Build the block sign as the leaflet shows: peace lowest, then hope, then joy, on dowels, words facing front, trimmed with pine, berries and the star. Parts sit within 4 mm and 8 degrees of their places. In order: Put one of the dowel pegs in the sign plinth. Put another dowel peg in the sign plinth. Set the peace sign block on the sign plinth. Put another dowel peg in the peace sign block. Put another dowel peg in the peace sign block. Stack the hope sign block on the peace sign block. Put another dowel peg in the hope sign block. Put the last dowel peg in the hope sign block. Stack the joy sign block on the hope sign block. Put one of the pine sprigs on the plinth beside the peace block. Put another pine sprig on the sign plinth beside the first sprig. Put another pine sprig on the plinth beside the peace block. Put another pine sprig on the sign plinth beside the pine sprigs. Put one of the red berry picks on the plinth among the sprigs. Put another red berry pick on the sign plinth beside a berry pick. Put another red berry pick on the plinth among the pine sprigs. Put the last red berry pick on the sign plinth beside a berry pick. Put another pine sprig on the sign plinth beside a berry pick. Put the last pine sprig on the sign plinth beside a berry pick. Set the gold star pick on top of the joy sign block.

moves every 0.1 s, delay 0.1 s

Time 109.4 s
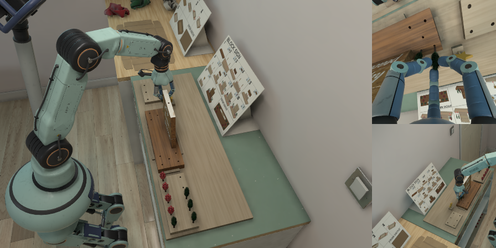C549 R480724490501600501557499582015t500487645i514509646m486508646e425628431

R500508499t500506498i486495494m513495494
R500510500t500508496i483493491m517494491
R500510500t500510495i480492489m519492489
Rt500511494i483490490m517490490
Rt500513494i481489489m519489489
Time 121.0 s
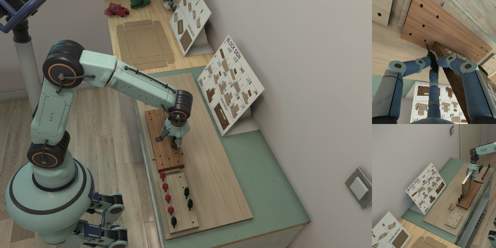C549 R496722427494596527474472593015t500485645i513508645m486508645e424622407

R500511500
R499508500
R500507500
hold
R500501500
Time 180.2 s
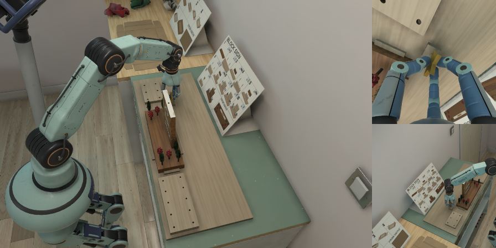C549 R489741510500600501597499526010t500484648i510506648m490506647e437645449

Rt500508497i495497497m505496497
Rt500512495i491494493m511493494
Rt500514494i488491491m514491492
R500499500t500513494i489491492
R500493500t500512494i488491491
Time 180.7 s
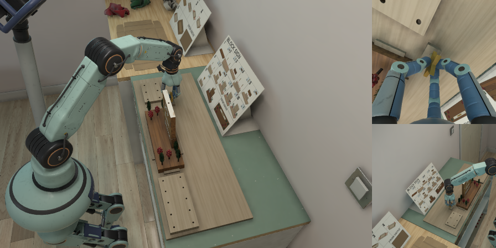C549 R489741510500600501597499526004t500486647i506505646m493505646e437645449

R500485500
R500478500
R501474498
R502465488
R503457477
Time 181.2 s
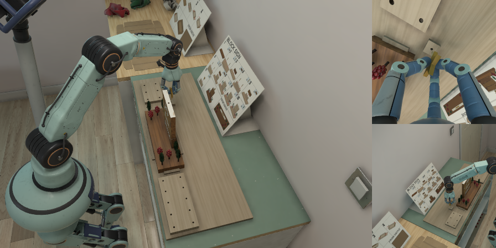C549 R489732509501600501597499526004t500486647i506505646m494505646e435642447

R503451467
R504450461499500501500
R504450458499500502500
R505450455499500502500
R504450454499500502500
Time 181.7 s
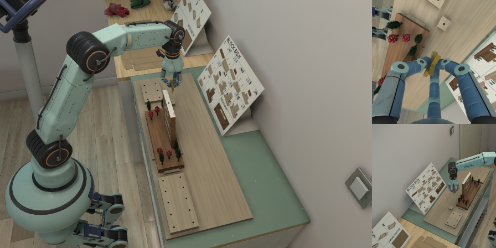C549 R491707492500600501597500526004t500486647i506505646m494505646e429631433

R503451455499500502500
R501453454499500502500i489492492m511492492
R499459452498500502500
R496476454
R494493459499501501500
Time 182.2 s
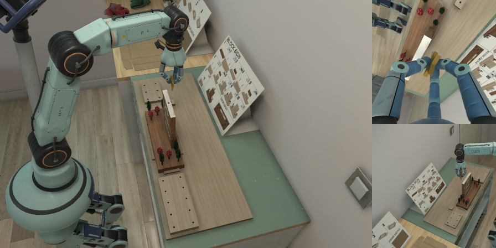C549 R492682466497600500596503526004t500486647i506505646m494505645e421623420

R495506473
R497512488499500501500
R500510497
hold
R500500500
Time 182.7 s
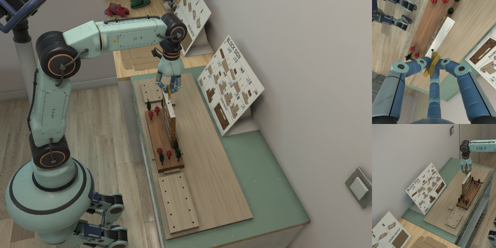C549 R490683454496600499597504526004t500486647i506505646m494505645e416620414

hold
hold
R499503500
R498506499
R498507499
R499508499
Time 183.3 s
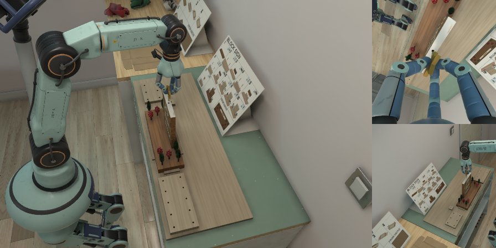C549 R489684454496600499596505526004t500486647i506505646m494505645e416620414

R500508500
R500507500
R500505500
hold
hold
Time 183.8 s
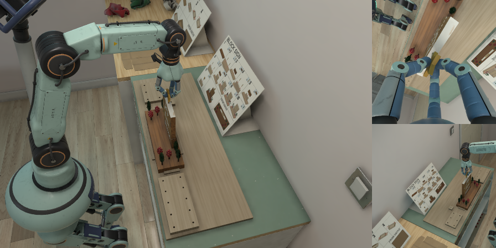C549 R489688454496600499597505526004t500486647i506505646m494505645e416620414

hold
R500503500
R500507501500501499500
R500508501
R500506500t500509496i491495495m508494495
Rt500503498i497498498m503498498
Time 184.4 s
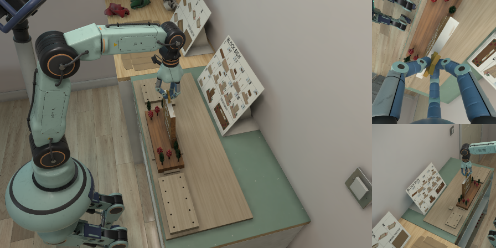C549 R489691454496600499597504525004t500486647i506505646m494505645e415620414

R500500500t500499500i501500500m499500500
Rt500497500i503501500m497501500
Rt500495500i504502500m496502500
Rt500486499i515508500m486507500
Ri515508500m486507501
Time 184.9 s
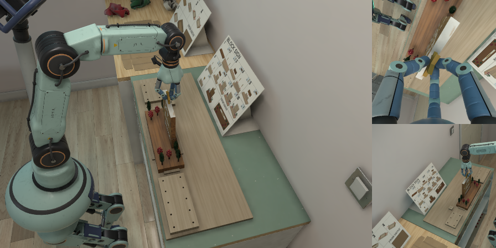C549 R489691454496600499597504525010t500482647i508506646m492506645e415620414

Rt500494499i512506500
Rm494503501
Rt500502500
R500498500t500493500i508504500m492504500
R500490500t500489500i510505500m489506500
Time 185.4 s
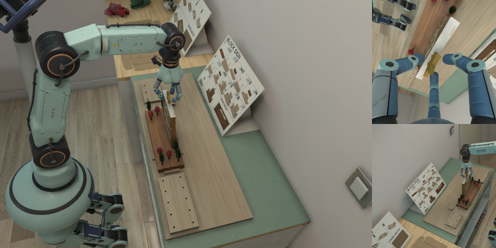C549 R489691454496600499597504525037t500473646i522514646m478513646e415620414

R500481500
R499474499t500495500
R494470498
R481469494499500501500
R467473489
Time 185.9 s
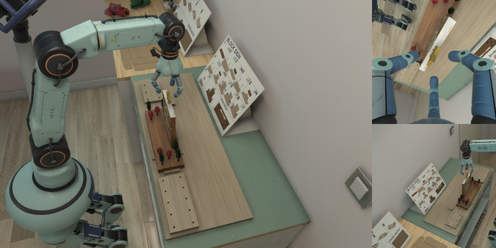C549 R488680453497600499597503525059t500462646i532518646m467519647e414619413

R459484488
R458496490500500500500
R469504494
R482506497
R493504499
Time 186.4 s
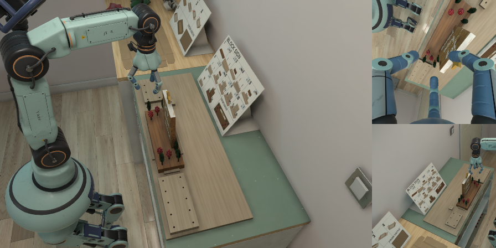C549 R469674448497600499597503525060t500462646i532519646m467519647e398615404

hold
hold
hold
hold
hold
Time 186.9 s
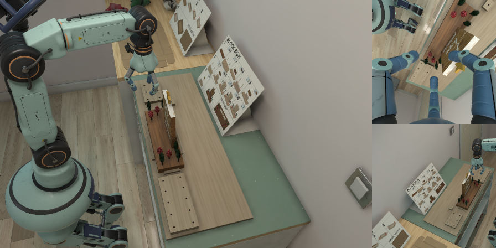C549 R467675448496600499597504525060t500462646i532519646m467519647e396615403

hold
hold
hold
hold
hold
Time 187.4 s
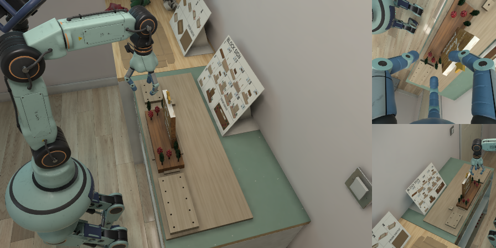C549 R468675448496600499597504525060t500462646i532519646m467519647e396615403

done
